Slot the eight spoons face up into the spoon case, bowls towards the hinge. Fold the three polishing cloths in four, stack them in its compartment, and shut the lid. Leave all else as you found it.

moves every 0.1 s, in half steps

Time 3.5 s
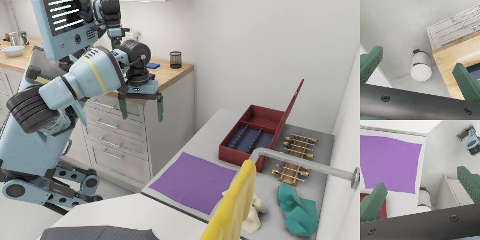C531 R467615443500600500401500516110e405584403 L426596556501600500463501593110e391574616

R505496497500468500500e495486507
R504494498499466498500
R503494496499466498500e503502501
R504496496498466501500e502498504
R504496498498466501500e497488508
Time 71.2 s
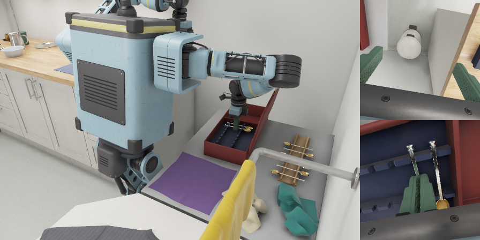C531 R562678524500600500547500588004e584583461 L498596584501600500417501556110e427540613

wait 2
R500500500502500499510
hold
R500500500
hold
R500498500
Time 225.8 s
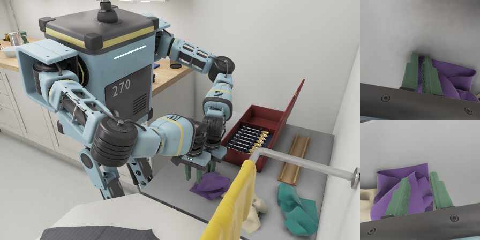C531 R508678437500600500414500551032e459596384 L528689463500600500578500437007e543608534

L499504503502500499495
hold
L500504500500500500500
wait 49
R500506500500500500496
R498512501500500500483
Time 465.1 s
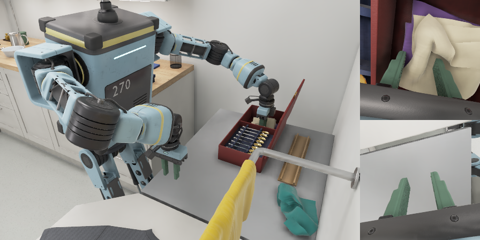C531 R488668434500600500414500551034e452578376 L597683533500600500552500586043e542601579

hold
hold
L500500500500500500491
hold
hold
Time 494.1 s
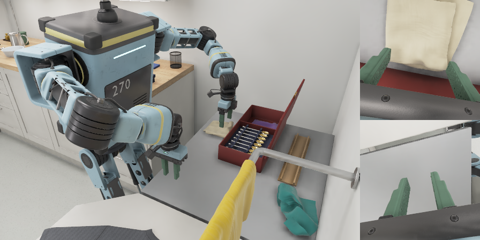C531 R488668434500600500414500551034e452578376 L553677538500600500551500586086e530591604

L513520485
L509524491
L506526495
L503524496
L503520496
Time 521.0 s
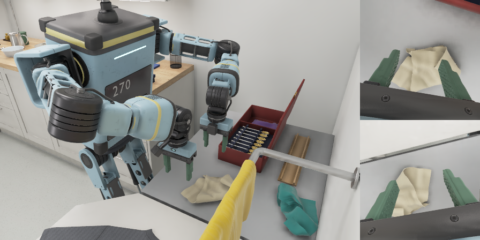C531 R495656422500600500414500551070e445570372 L531660461500600500588500452061e548591534

L493540477500484500500e488518472
L492542475500482500493
L492544475500482500500
L493546477500482500492
L495542476499484498500
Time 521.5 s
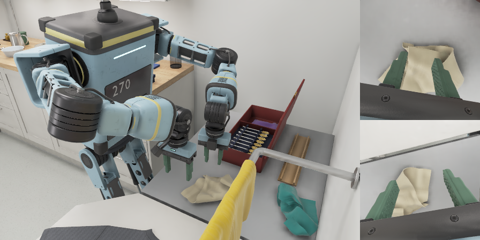C531 R495656422499600500414500551070e445570372 L529672454499600500595501468037e544597527

L494542479499486498500
L495542485500488500500
L497538490
L499536498500498500500
L500532500
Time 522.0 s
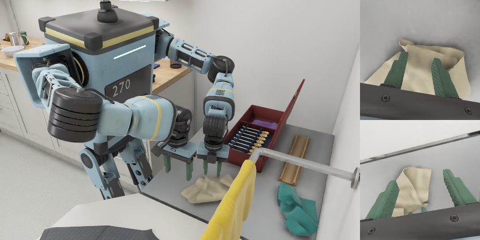C531 R495656422500600500414500551070e445570372 L528683451500600500597500476037e540604522

L500526500
L500520500
L500516500
L500512500500500500497
L500506500500500500496
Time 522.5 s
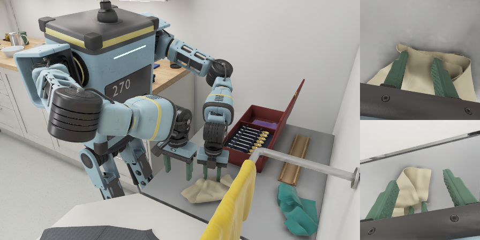C531 R495656422500600500414500551070e445570372 L528688451500600500597500476037e539607522

L500504500500500500509e501496497
L500504500e503496496
hold
hold
L500502500
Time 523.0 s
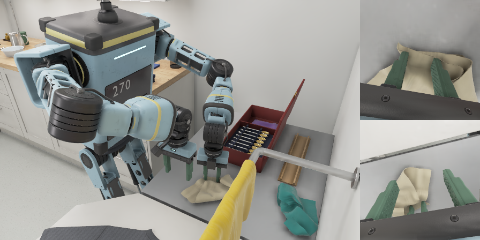C531 R495656422500600500414500551070e445570372 L528689451500600500597500476036e539607521

L500504500500500500492
hold
L500502500
hold
L500502500499500498494
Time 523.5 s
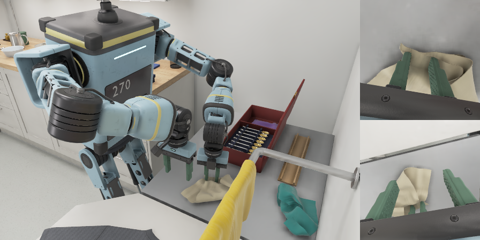C531 R495656422500600500414500551070e445570372 L528689451499600500597501476029e539607521

hold
hold
hold
L503502501500500500493
hold
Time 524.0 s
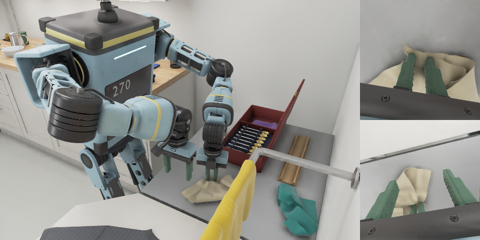C531 R495656422500600500414500551070e445570372 L528689451500600500597500476016e539607522

hold
hold
L500502500500500500494
hold
L500502500500500500496
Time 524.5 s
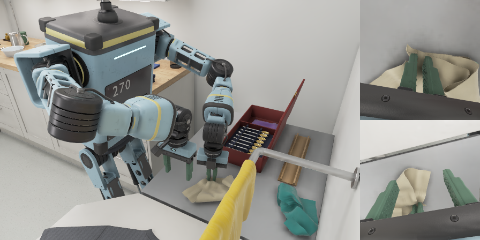C531 R495656422500600500414500551070e445570372 L528689451500600500597500476004e539607522

hold
L501502502500500500504
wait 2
L500502500502498499495
hold
L500502500500500500500
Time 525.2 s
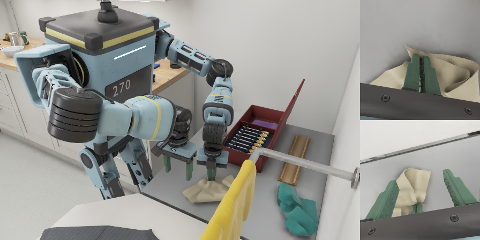C531 R495656422500600500414500551070e445570372 L528689451500600500597500476004e539607521

hold
hold
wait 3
L501500502
L501496502
L501490502
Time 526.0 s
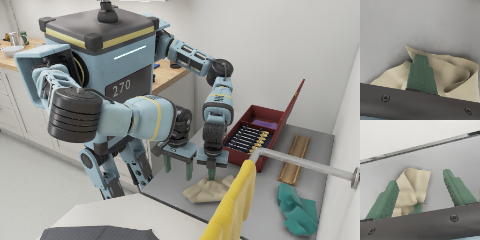C531 R495656422500600500414500551070e445570372 L528688451500600500597500476000e539607522

L502484504
L502478504
L500474504
L503474505
L503474505
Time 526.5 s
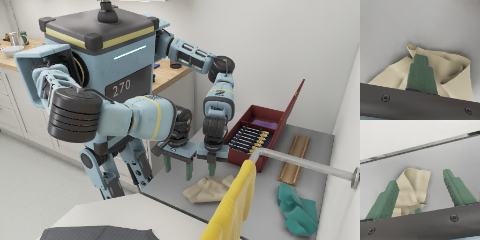C531 R495656422500600500414500551070e445570372 L528683452500600500597500476000e541604524

L500478504
L499482503
L501488502
L501492502
hold
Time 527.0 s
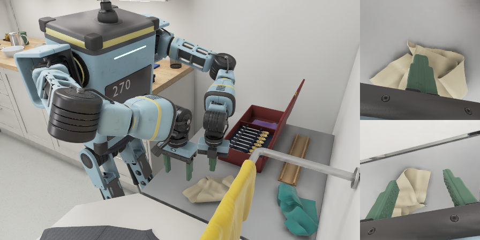C531 R495656422500600500414500551070e445570372 L528678453500600500597500476000e543601525

hold
hold
hold
L497500499500500500511
hold
L496500500500500500515
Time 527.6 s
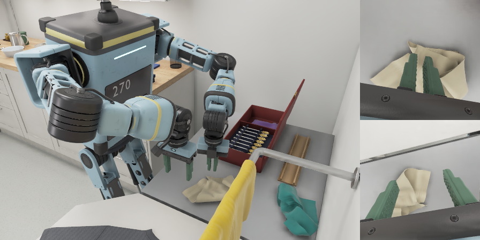C531 R495656422500600500414500551070e445570372 L528678453500600500597500476017e542601525

L496500500
L496500500500500500511
L494500501
L494500501500500500511
hold
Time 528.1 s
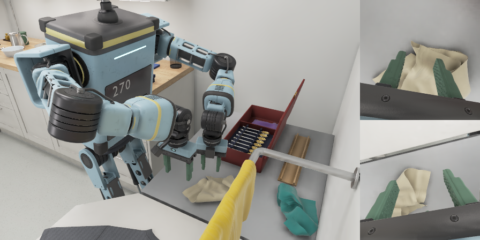C531 R495656422500600500414500551070e445570372 L526678453500600500597500476044e542602525

L496500502
hold
hold
hold
R499498498503500496500 L497500499500498500500
R498496496508500494497e481496489 L496498496500496500497
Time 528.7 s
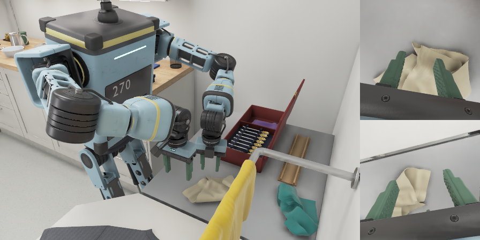C531 R495656422501600502414500551070e444570371 L526678453500600500597500477044e542602525

R496496493513500494500 L492494493500492500500
R495494489518500491500 L492492493500488500500
R493490486522500487497 L491492491500486500500e497492490
R490490485525500483494 L491492491500484500500
R492490484527500482500 L488492490500484500500
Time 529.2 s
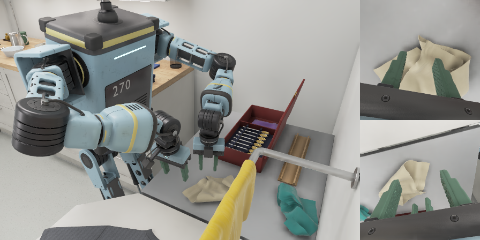C531 R493654418513597521414500551061e430572364 L523675451500600500599500490041e542601523

R490490485528500484497 L488492490500484500497
R490486485528500484500 L491492491500484500500
R492486484528500484497 L491492491500484500500
R491488482528500484500 L488494490500484500500
R491486482528500484497 L486494489500484500500
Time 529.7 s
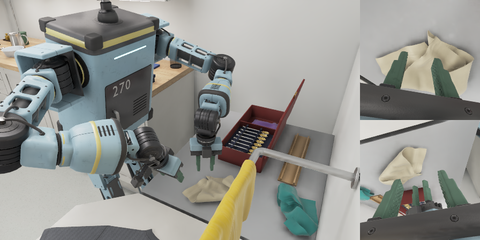C531 R490650414527585546414500551052e410578360 L520673448500600500600500505038e541601520

R491486482528500484500 L485498487500482500500
R491486482528500484497 L484504486500480500500
R489484483527500482500 L481508485500478500500
R491484482527500482497 L481508485500478500500
R491484482528498484500 L483508484500478500500
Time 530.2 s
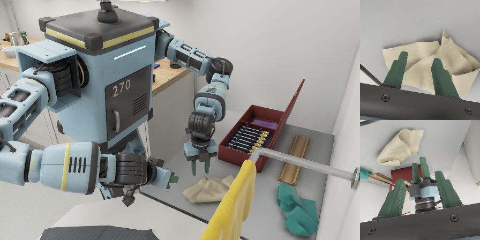C531 R488646409539565566414500551046e395584360 L515675444500600500597500525038e538603516

R489484483528498484497 L480510483500476500500
R489484483527500482500 L480510483500476500500
R491484482525500483497 L480508483500478500500
R492484484524500486500 L481508485500478500500
R494486487521500487500 L481510485500478500500e486504480
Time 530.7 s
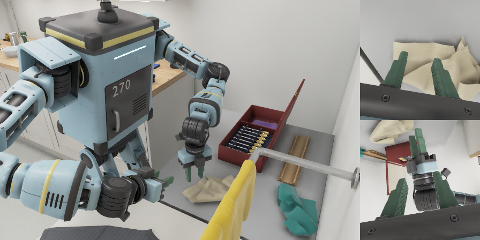C531 R486641404547540579414500551040e389589362 L510677439500600500589500546038e534607511

R496492491513500491500 L481510485500478500500
R496494493509500496500 L484510486500480500500
L487518488500484500500
L492524493500490500500
L494530496500496500500
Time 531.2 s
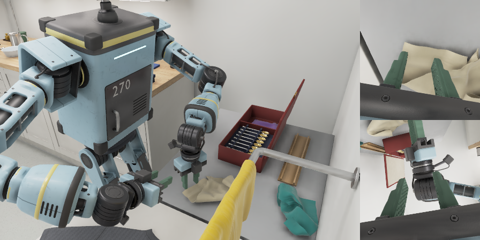C531 R485640403548534581414500551040e388590362 L506682436500600500581500559038e530609507

L499530498
L500526500
L500522500
L500516500
L500510500
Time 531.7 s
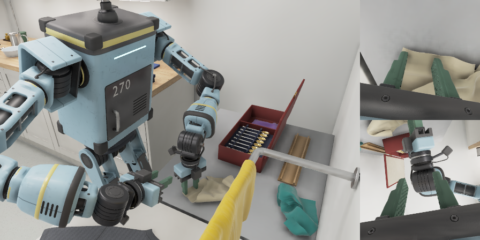C531 R485640403548534581414500551040e388590362 L506688436500600500581500559038e528613507

L500508500
L500506500
L500504500500500500497
L500502500500500500496
hold
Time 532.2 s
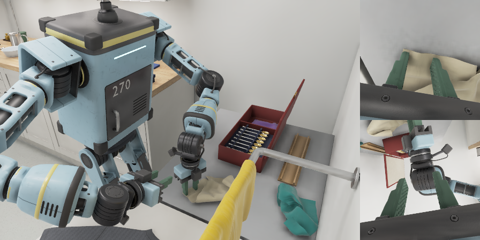C531 R485640403548534581414500551040e388590362 L506689436500600500581500559034e527614507

L500502500500500500495
hold
hold
hold
L500502500500500500493
hold
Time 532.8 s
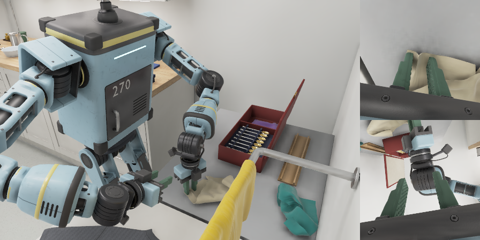C531 R485640403548534581414500551040e388590362 L506689436500600500581500559023e527614507

hold
hold
L501502502500500500493
hold
L500502500
hold
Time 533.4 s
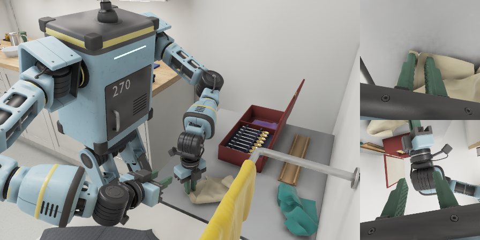C531 R485640403548534581414500551040e388590362 L506689436500600500581500559016e527614507

L500502500500500500494
hold
hold
hold
L500502500500500500497
hold
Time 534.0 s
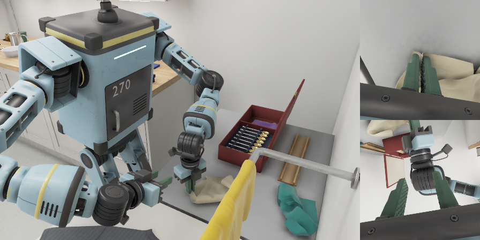C531 R485640403548534581414500551040e388590362 L506689436500600500581500559005e527614507

hold
L501502502
L501502502500500500495
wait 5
L500498500
L501494502
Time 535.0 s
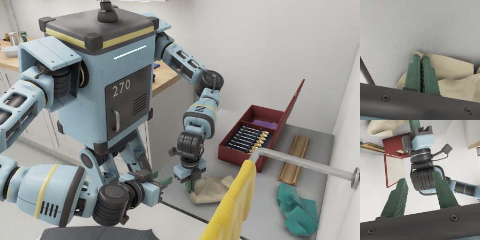C531 R485640403548534581414500551040e388590362 L506689436500600500581500559002e528614507

L501488502
L503482501500502500500
L504476503500504500500
L504472503500504500500
L504468504500504500500
